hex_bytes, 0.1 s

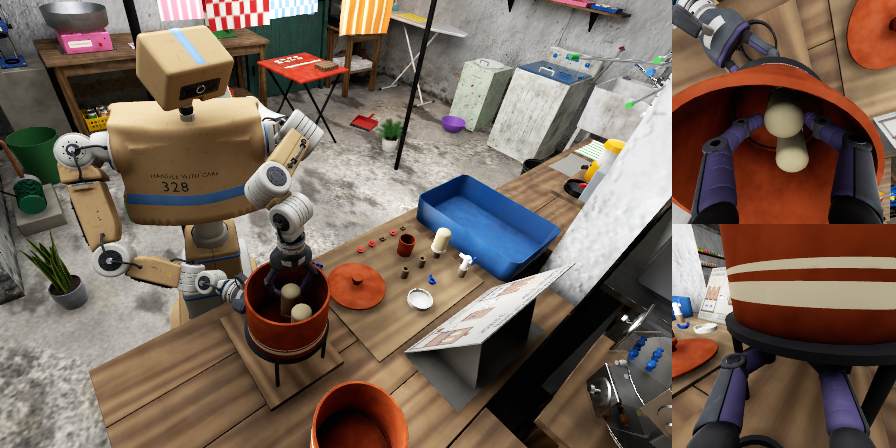R -70 799 555, 90 -4 -43, -43 2 -90, 0, tips 0 -5 144, 0 9 146. L -49 684 545, 0 100 0, 94 0 33, 44, tips 0 31 146, 0 -30 146. Base. Camera 907, 6 65 76, 100 -9 0

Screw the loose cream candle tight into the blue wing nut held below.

800800800800800800FFF8008008008008008008007F98017FF801A0ECA88007B97DA80086E7BF800800800
